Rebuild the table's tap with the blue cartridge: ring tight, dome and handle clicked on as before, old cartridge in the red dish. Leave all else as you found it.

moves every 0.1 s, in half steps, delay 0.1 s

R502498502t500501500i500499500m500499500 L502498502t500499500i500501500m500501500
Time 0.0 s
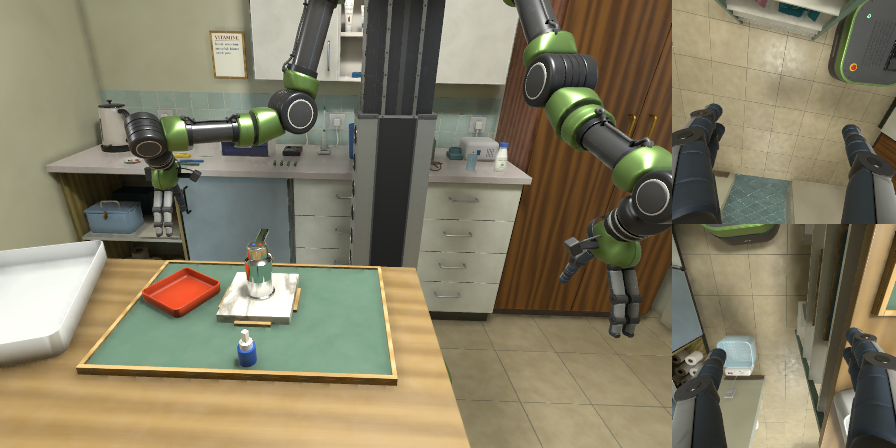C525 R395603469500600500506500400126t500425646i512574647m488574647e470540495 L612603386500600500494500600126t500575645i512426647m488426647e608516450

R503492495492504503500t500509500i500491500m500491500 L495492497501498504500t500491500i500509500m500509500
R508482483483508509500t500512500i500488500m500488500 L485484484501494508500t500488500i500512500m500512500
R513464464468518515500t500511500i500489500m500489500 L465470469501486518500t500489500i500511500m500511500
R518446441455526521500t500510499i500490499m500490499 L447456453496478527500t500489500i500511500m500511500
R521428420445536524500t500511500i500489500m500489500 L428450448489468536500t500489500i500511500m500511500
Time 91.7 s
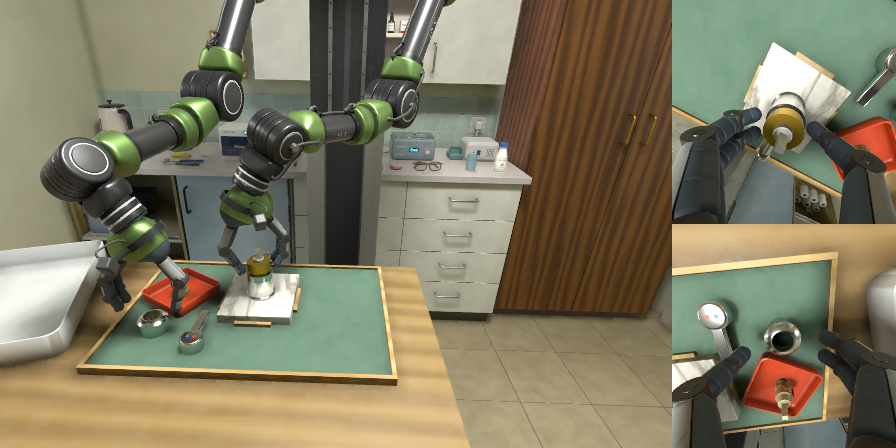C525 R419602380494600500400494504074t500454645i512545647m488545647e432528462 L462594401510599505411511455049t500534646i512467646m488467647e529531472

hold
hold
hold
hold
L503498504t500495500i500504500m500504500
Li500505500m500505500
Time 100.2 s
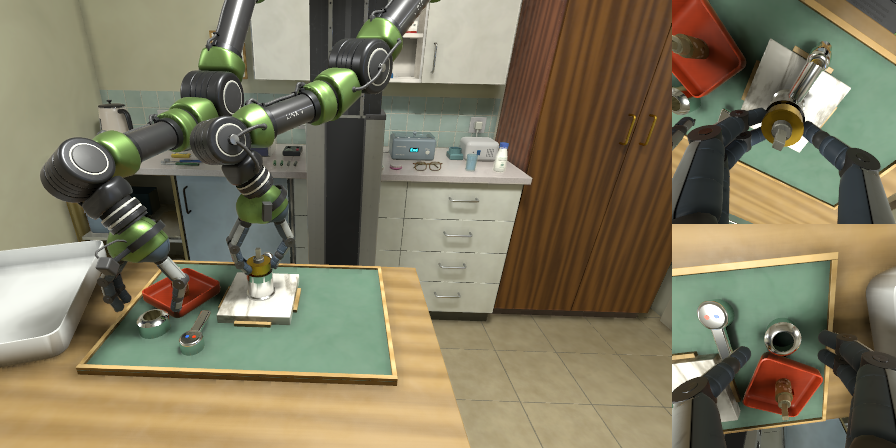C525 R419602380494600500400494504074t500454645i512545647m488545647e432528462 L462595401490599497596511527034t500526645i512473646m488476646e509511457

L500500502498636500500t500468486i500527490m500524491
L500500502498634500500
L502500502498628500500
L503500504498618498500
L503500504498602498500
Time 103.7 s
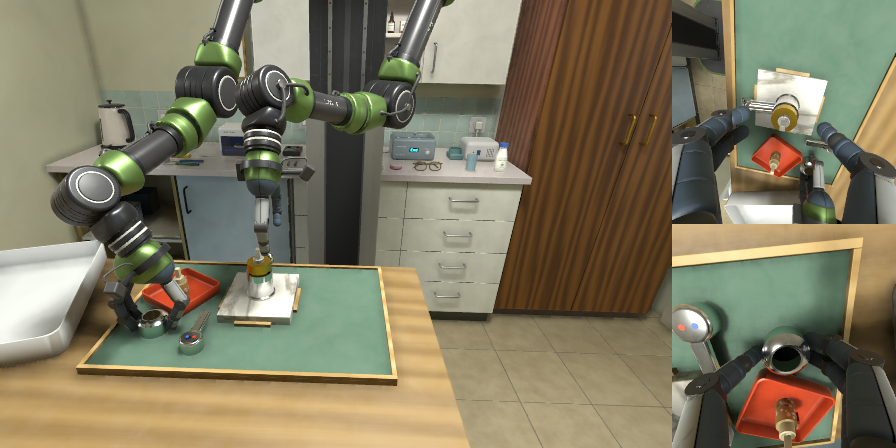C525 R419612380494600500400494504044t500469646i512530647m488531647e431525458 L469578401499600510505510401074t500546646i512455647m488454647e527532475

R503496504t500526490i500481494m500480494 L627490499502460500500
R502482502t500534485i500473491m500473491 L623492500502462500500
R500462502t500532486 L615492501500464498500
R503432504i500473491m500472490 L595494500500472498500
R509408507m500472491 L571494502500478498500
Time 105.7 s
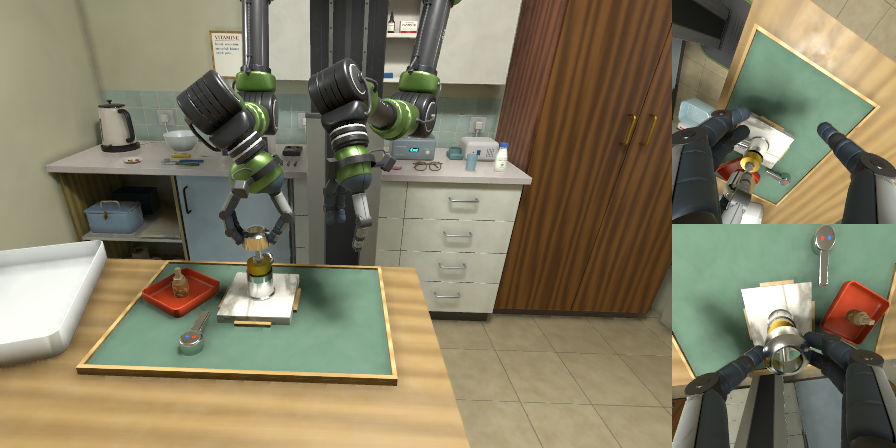C525 R462581402494600500400494504040t500472644i512529646m488530647e449541487 L502576400496599510539510409074t500546646i512455647m488454647e543539482

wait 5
L500498502
hold
hold
R502512502
R502524502500500502500
R502536502502500502500
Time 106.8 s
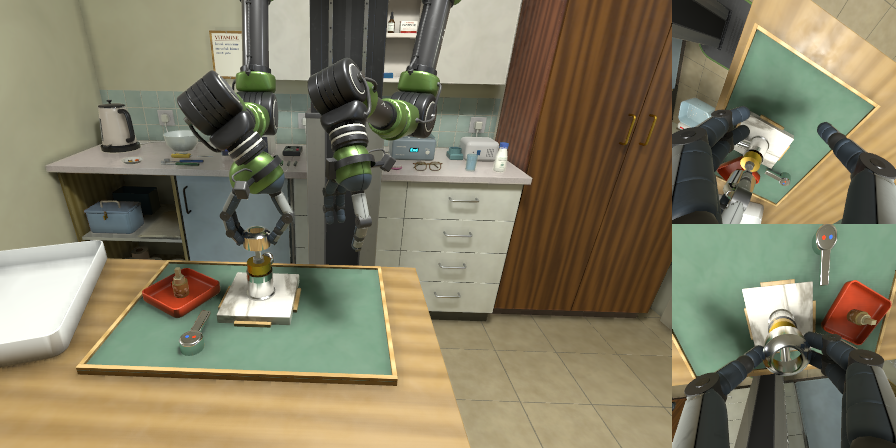C525 R462581401494600500400494504040t500472644i512529646m488530647e449541487 L502576400496599510539510409074t500546646i512455647m488454647e543539482

R502538502
R502534502
R502526502
R501522504
R501520504
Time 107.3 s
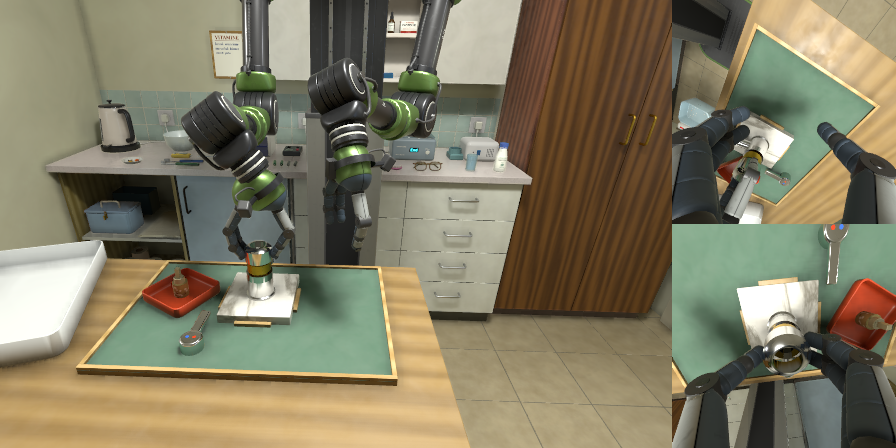C525 R463589401493600502400493504040t500472644i512529646m488530647e449541487 L502576400496599510539510409074t500546646i512455647m488454647e543539482

R501520504
R502520502
R502520502
R502520502
R502520502
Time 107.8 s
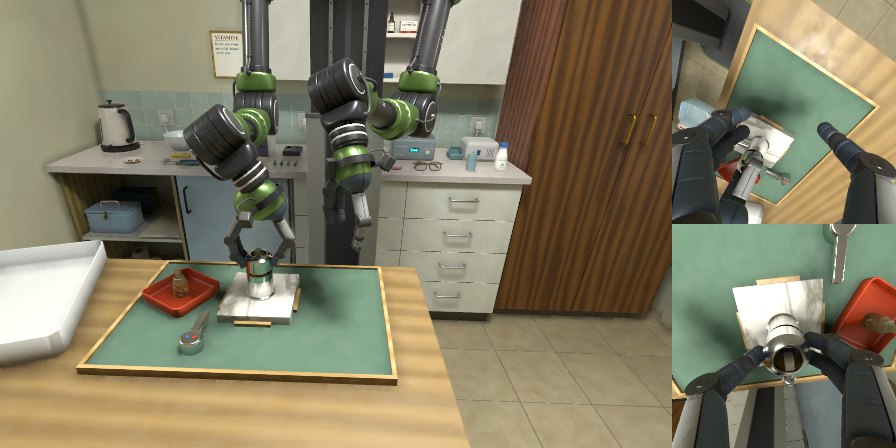C525 R463593402493600501400493504040t500472644i512529646m488530647e449541488 L502576400496599510539510409074t500546646i512455647m488454647e543539482

R502520502
R502524502
R502530502t500530488i500472491m500471490
Rt500531487i500473491m500472491
R500528502502500500500
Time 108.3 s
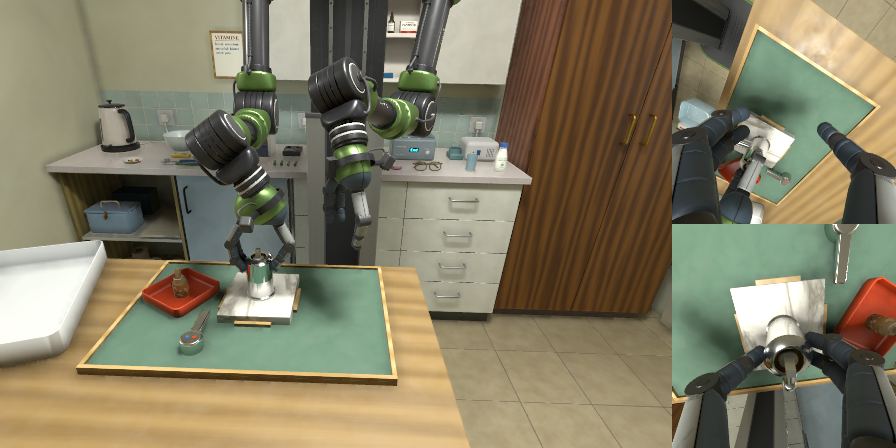C525 R463595402493600501400493504040t500474643i512530646m488531646e449541488 L502575401496599509539510409074t500546646i512455647m488454647e543539482

R500518502
R500508502
R500500502
R500494502
R500494502
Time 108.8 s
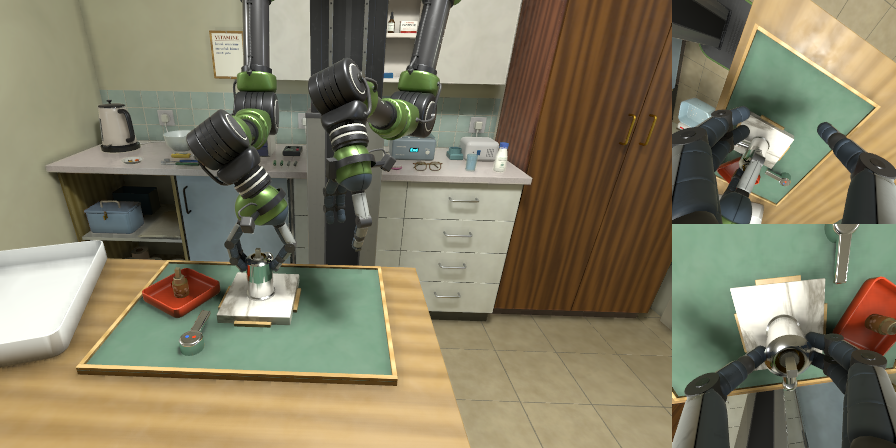C525 R463595402492600501400492504040t500474643i512531646m488532646e449541488 L502576400496599510539510409074t500546646i512455647m488454647e543539482

L501498504
hold
hold
hold
Rt500523492i500479495m500478495
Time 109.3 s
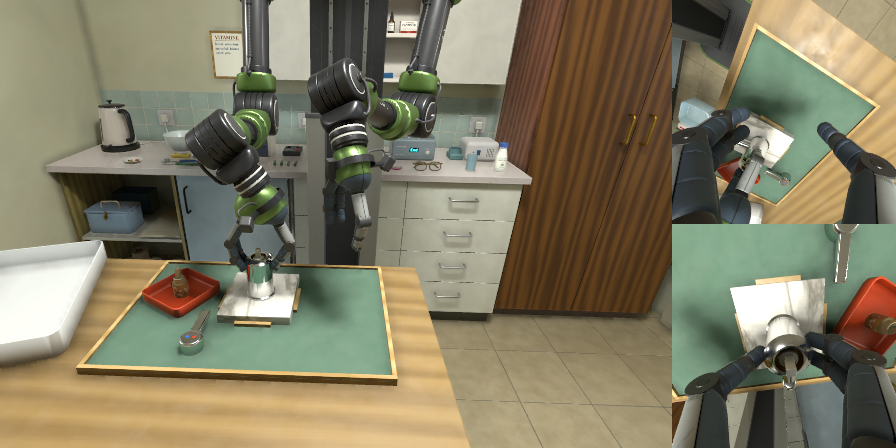C525 R463595402493600502400493504041t500473644i512531646m488531646e449541488 L502576400496599510539510409074t500546646i512455647m488454647e543539482

R500498502t500508498i500493499m500492499
Rt500499500i500501500m500501500
R500496502t500498500i500502500m500502500
R502484502t500498500i500503500m500503500
R502464502t500497500i500504500m500504500
R500434500t500487501i500510500m500510500
R495414497i500508500m500508500
R477424467m500505500
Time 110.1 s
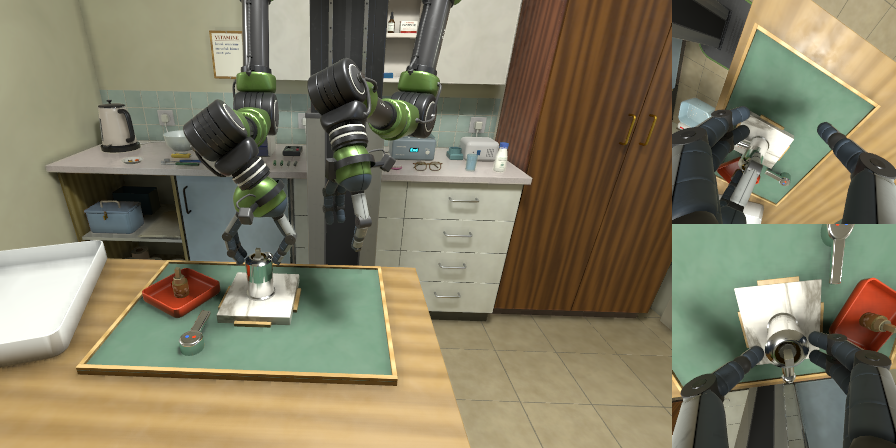C525 R463590401493600501400493504052t500467644i512536646m488537647e449541488 L502576400496599510539510409074t500546646i512455647m488454647e543539482

R454448436
R436476408500500500500
R426492396
R426506396498500498500i500500501
R429520401
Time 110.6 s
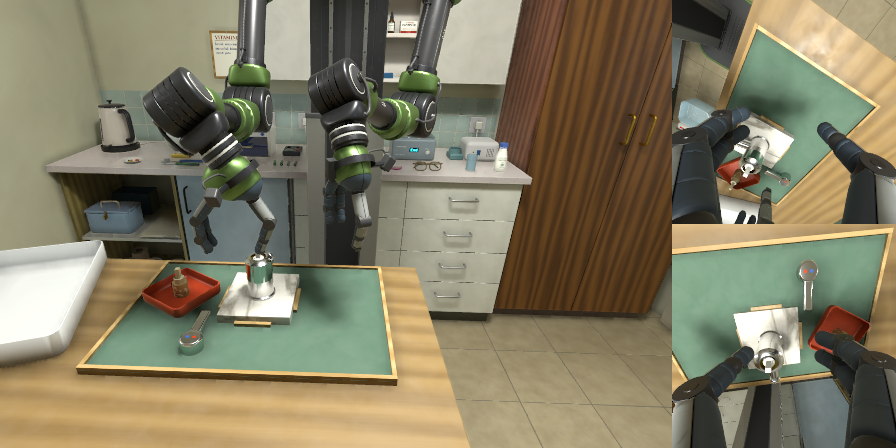C525 R453579388493600501400493504067t500458645i512541646m488542647e446536473 L502576400496599510539510409074t500546646i512455647m488454647e543539482

R441544418
R454566436
R472586460
R485594480
R495584493
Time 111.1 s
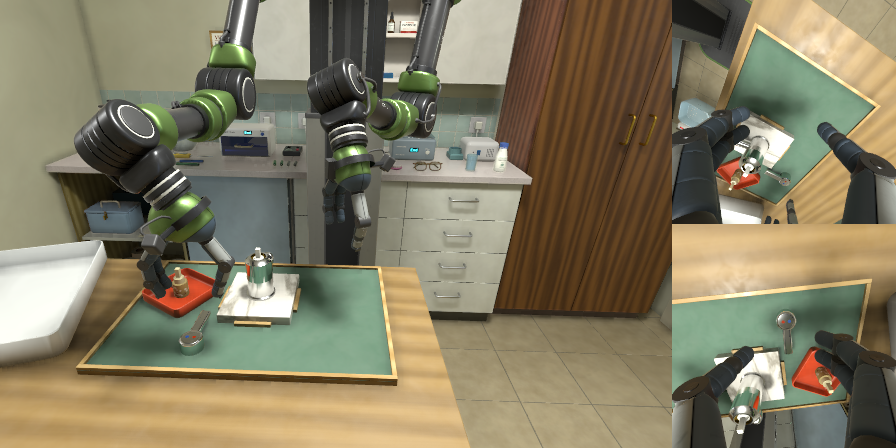C525 R441590370494600501400494504067t500458645i512542647m488542647e440525456 L502576400496599510539510409074t500546646i512455647m488454647e543539482

R500564500
R500536502
hold
R503502504
hold
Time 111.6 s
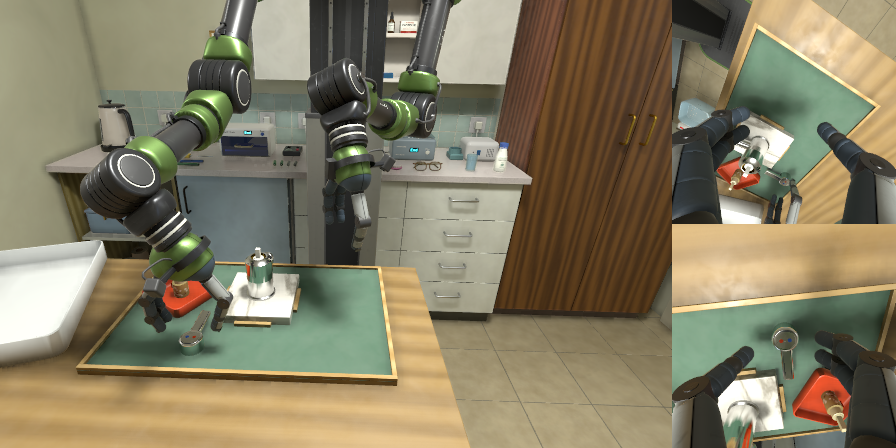C525 R440603369494600501400494504067t500458645i512542647m488542647e439522452 L502576400496599510539510409074t500546646i512455647m488454647e543539482

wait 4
R502498502
hold
hold
hold
R501510504t500505501i500496500m500496500
R499524504i500495500m500495500
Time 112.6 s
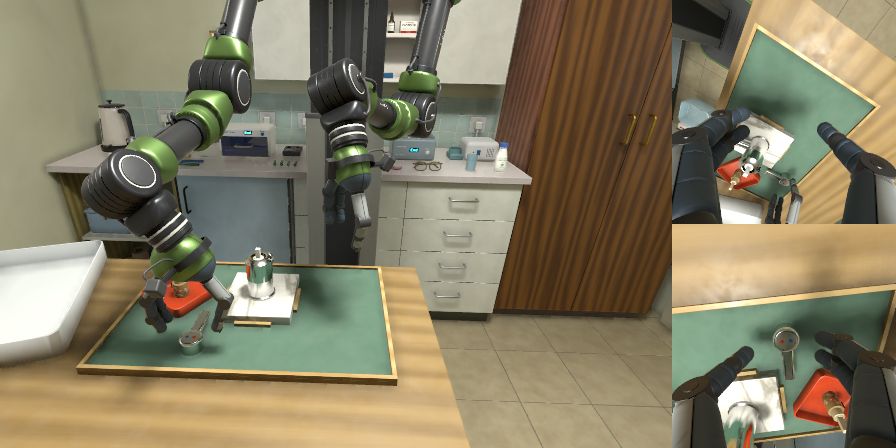C525 R440603369494600500400494504067t500458645i512542647m488542647e439522452 L502576400496599510539510409074t500546646i512455647m488454647e543539482

R497532505500502500500t500505501m500495500
R498532502t500505500i500495500m500495500
R500530502t500505500i500495500m500495500
R500528502t500505500i500495500m500495500
Rt500505500i500495500m500495500
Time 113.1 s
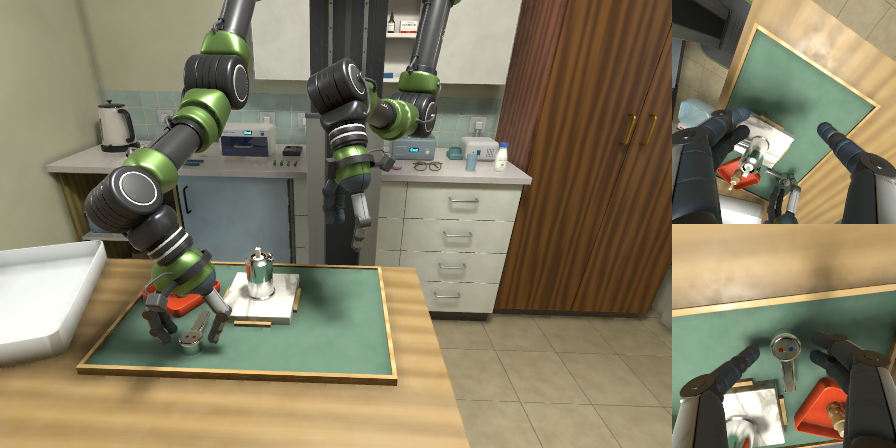C525 R439609369494600501400494505053t500465646i512535647m488535647e438519449 L502576400496599510539510409074t500546646i512455647m488454647e543539482

Rt500506500i500494500m500495500
Rt500506500i500494500m500495500
R503498504t500506500i500494500m500495500
Rt500506500i500494500m500495500
Rt500506500i500494500m500495500
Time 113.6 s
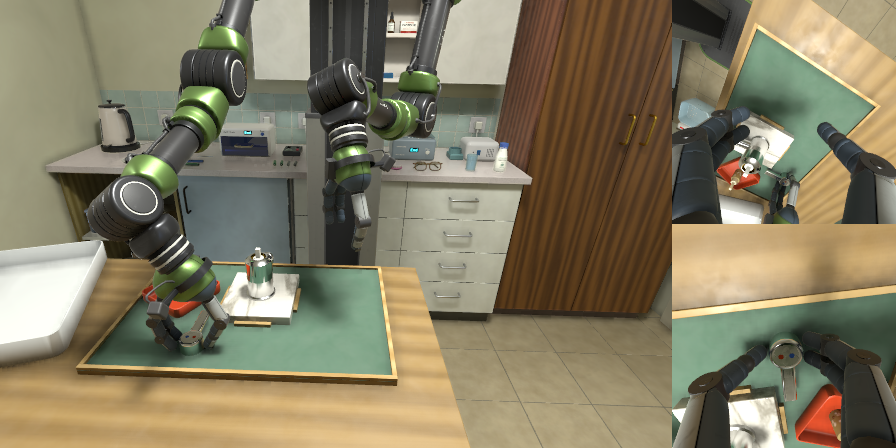C525 R439612369494600500400494505038t500473646i512527647m488528647e438517447 L502576400496599510539510409074t500546646i512455647m488454647e543539482

Rt500506500i500494500m500495500
Rt500502499i500498499m500499499
Rt500514495i500489497m500490497
R501494504t500526488i500480492m500480493
R501478504t500533482i500473489m500473490
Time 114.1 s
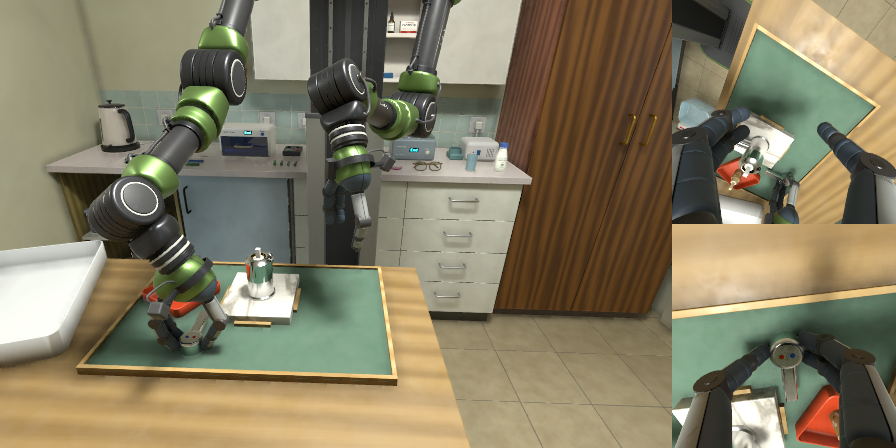C525 R439612369494600500400494505031t500477646i512524647m488526647e438517447 L502576400496599510539510409074t500546646i512455647m488454647e543539482

R501456504t500531484
R503426506i500473489m500472490
R507400509
R515386520
R523384535
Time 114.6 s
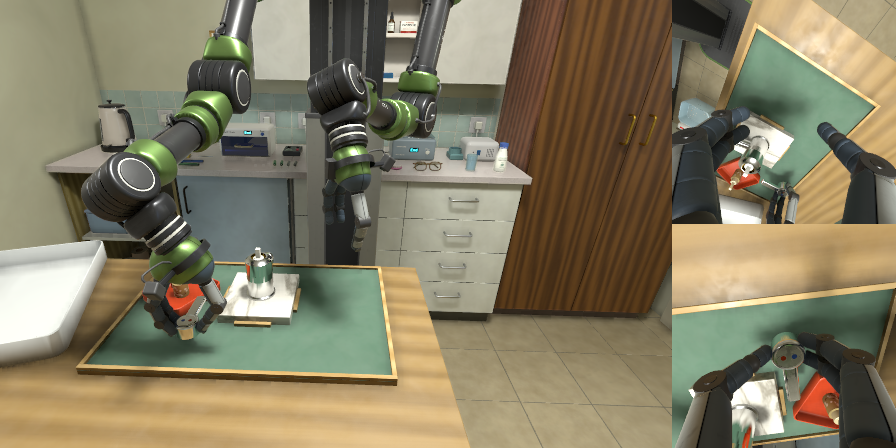C525 R439602369494600500400494505027t500480644i512523647m488525646e439523453 L502576400496599510539510409074t500546646i512455647m488454647e543539482

R538396555
R551414573500498500500
R564442592
R572464603
R575482608
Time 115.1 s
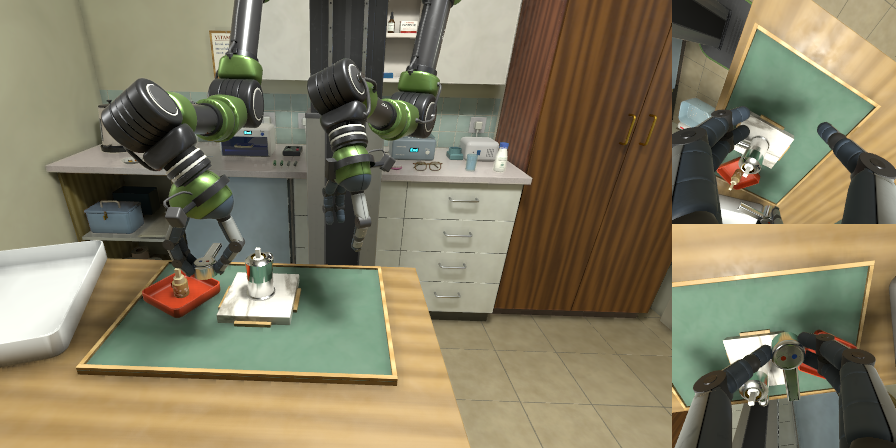C525 R448581381494600499400494504027t500480644i512523647m488525646e444533468 L502576400496599510539510409074t500546646i512455647m488454647e543539482

R572492603
R559500582
R541508559
R523508531
hold
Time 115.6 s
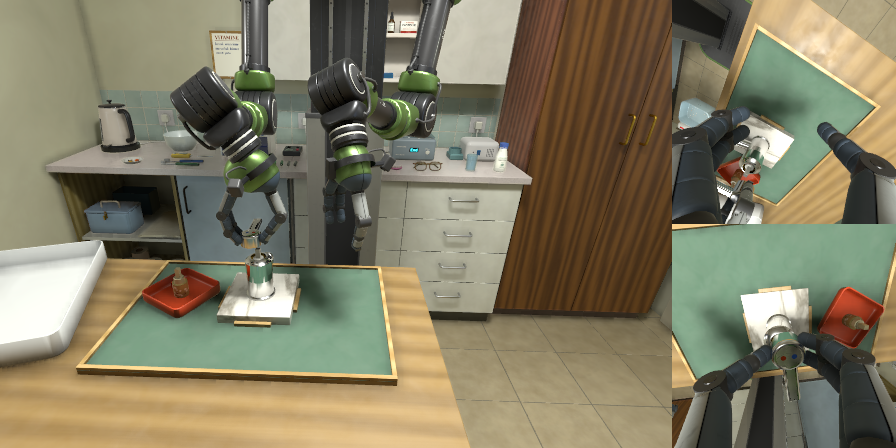C525 R461579400494600499400494504027t500480644i512523647m488525646e449540486 L502576400496599510539510409074t500546646i512455647m488454647e543539482

hold
hold
hold
R504502501507500503500
R506506499511500506500
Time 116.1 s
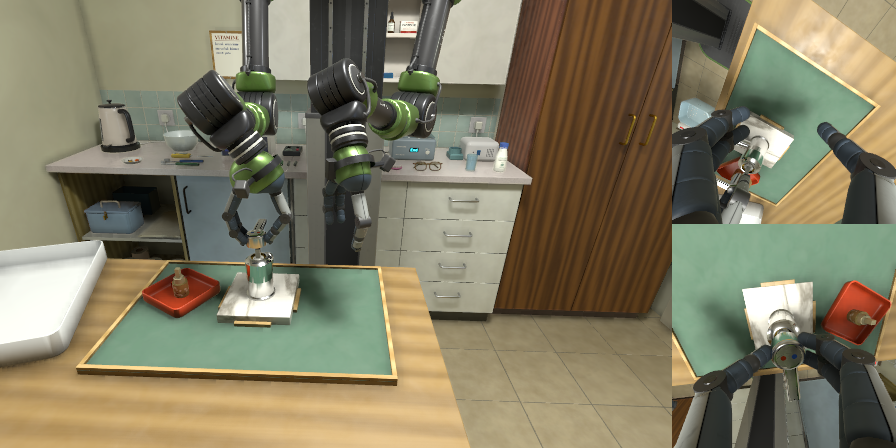C525 R462580401494600500400494504027t500480644i512523647m488525646e449541487 L502576400496599510539510409074t500546646i512455647m488454647e543539482

R506510497513500506500
R504512497
R502516502504500501500t500529486m500472488
R500518502
R501520504
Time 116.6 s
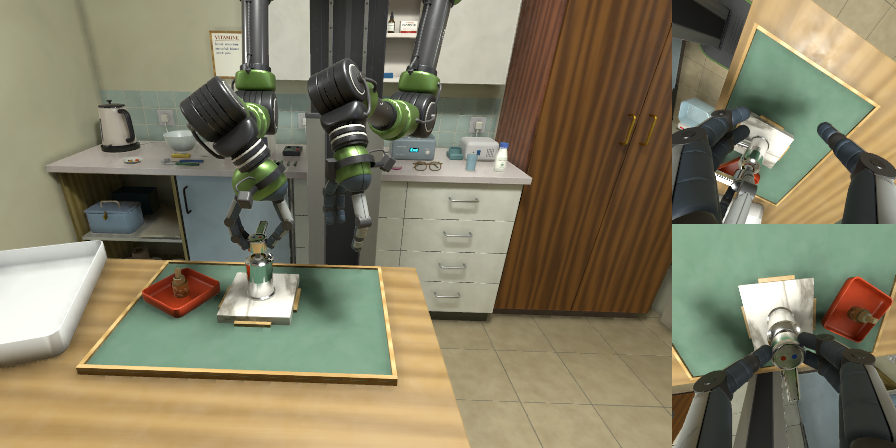C525 R463583401491599507400491504027t500480644i512523647m488525646e449540484 L502576400496599510539510409074t500546646i512455647m488454647e543539482

R501524504
R502522502
R502520502
R502522502
R500528502
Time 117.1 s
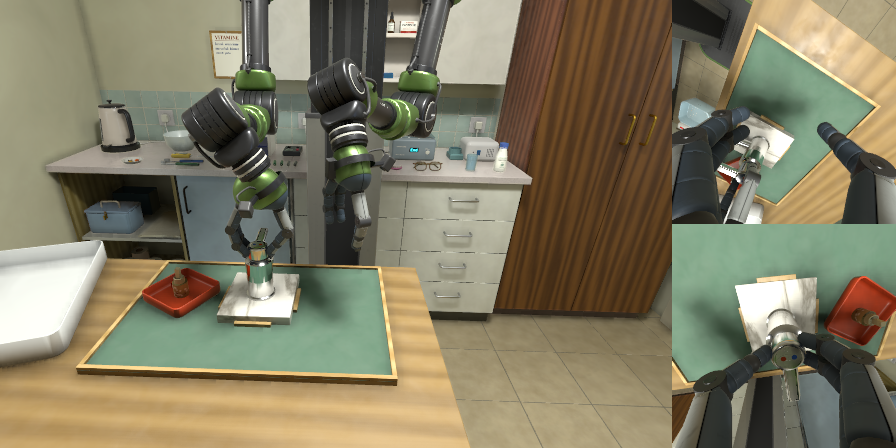C525 R463587401491599507400491504027t500480644i512523646m488525646e449540484 L502576400496599509539510409074t500546646i512455647m488454647e543539482

Rt500530485m500473491
hold
R500516502
R500506502
R500498502
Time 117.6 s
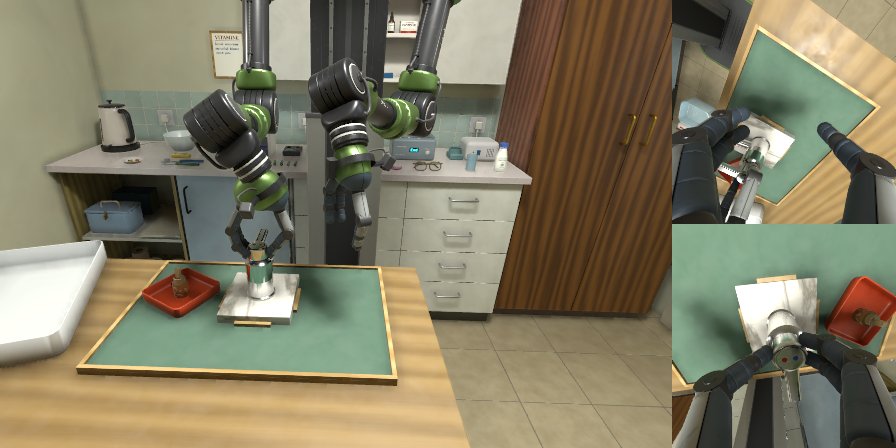C525 R463587401490599506401490504027t500481643i512524646m488526646e449539484 L502576401496599509539510409074t500546646i512455647m488454647e543539482

R500492502
R500492502
hold
hold
R500496502t500523489i500479493m500479493
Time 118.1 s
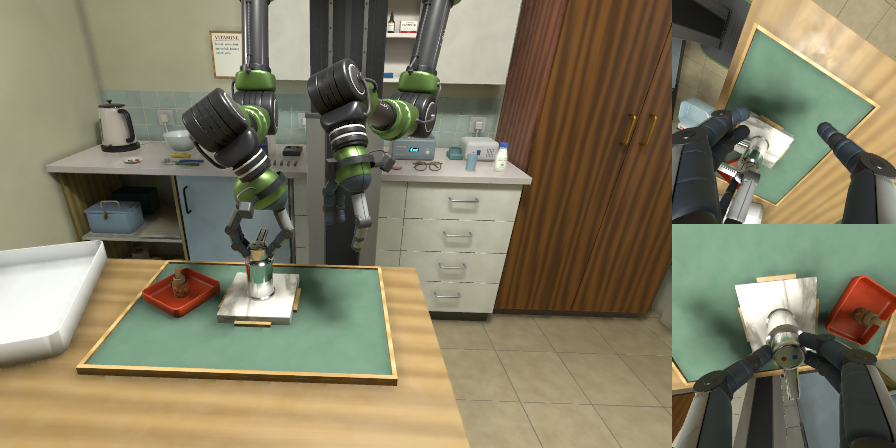C525 R463587401491599507401491504027t500480644i512524646m488526646e449540484 L502576400496599510539510409074t500546646i512455647m488454647e543539482

R500498502t500508497i500493498m500493498
Rt500499500i500501500m500501500
R502496502t500498500i500502500m500502500
R502484502t500498500i500503500m500503500
R502468502t500497500i500504500m500504500
R498448500t500485501i500513500m500512500
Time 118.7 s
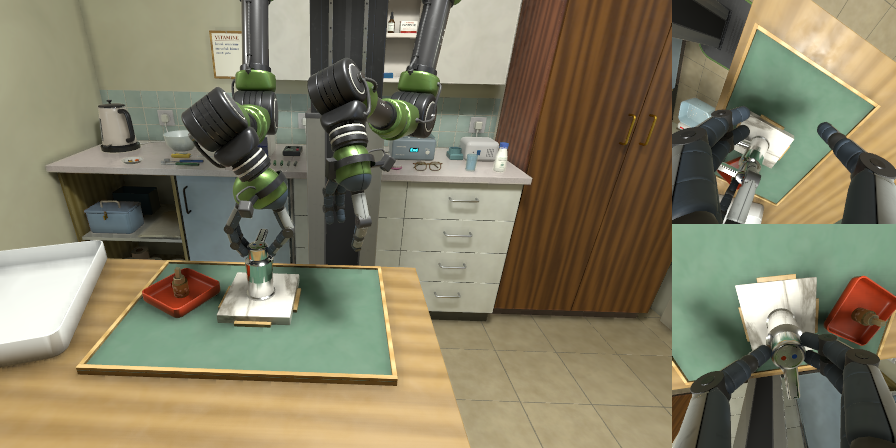C525 R463586401491599507400491503033t500477644i512526646m488529647e449540484 L502576400496599510539510409074t500546646i512455647m488454647e543539482

R493438497t500478501i500519500m500519500
R475442483t500480501i500516500m500514500
R459454470m500507500
R454470464
R461482467i500501500
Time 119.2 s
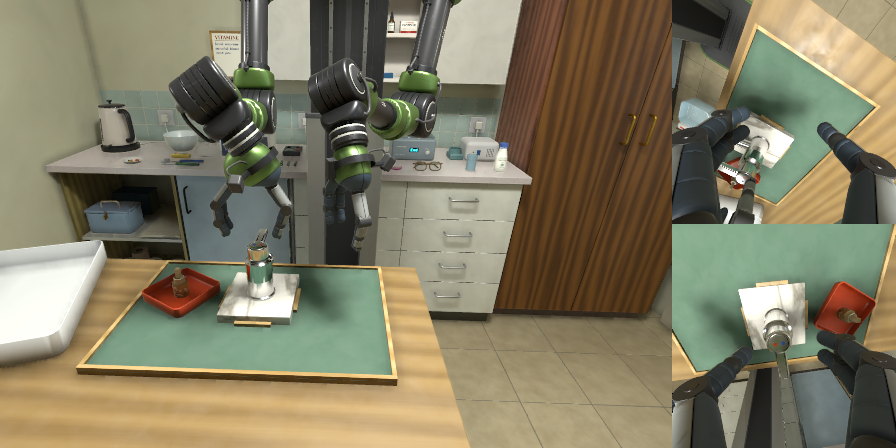C525 R459575399491599507400491503072t500455645i512544647m488545647e448538480 L502576400496599510539510409074t500546646i512455647m488454647e543539482

R475490481
hold
hold
hold
hold
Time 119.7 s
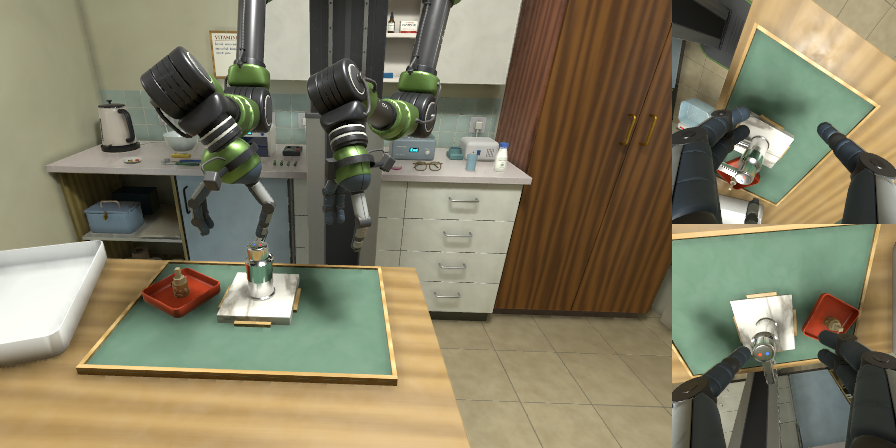C525 R454573394491599507400491503074t500454645i512545647m488545647e447536475 L502576400496599510539510409074t500546646i512455647m488454647e543539482

hold
hold
hold
hold
hold
hold
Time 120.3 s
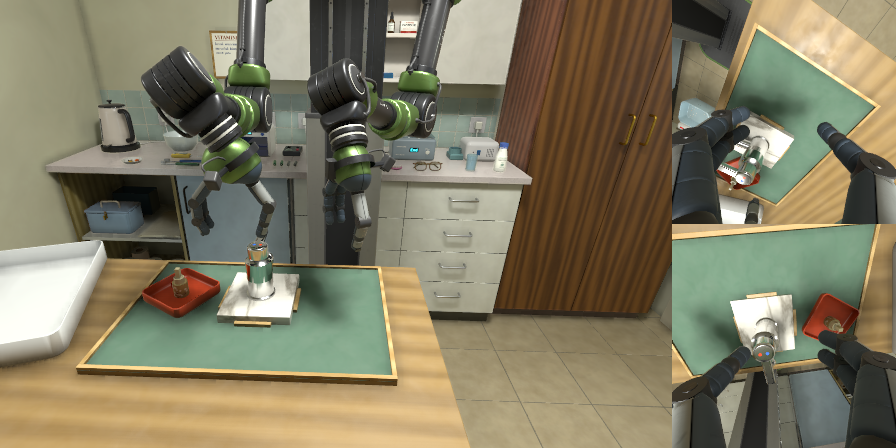C525 R454573394491599507400491503074t500454645i512545647m488545647e447536475 L502576400496599510539510409074t500546646i512455647m488454647e543539482

hold
hold
hold
hold
hold
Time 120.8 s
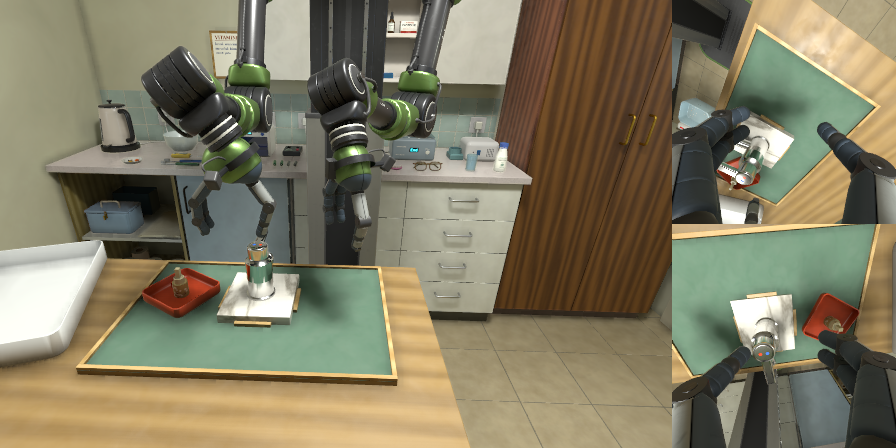C525 R454573394491599507400491503074t500454645i512545647m488545647e447536475 L502576400496599510539510409074t500546646i512455647m488454647e543539482

done
